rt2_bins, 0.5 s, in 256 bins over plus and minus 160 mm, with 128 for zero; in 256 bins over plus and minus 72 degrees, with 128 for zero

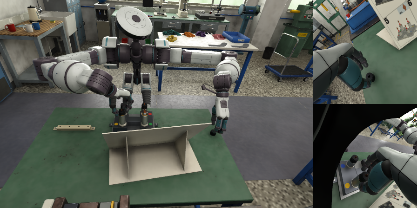R 696 -65 146, 1 1 -100, -74 67 0, 39, tips 21 29 153, 34 87 154, 9 88 155. L 727 454 63, 0 0 -100, -100 0 0, 39, tips 22 -28 153, 33 -87 155, 9 -88 155. Base. Camera 1422 32 717, -81 9 -58, 7 100 6

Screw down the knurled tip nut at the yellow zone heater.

0 129 130 128 129 128 223 171 128 128 128 128 128 128 128 128 128 128 128 128 128 128 128 172 128 128 128 128 128 128 128 128 128 128 128 128
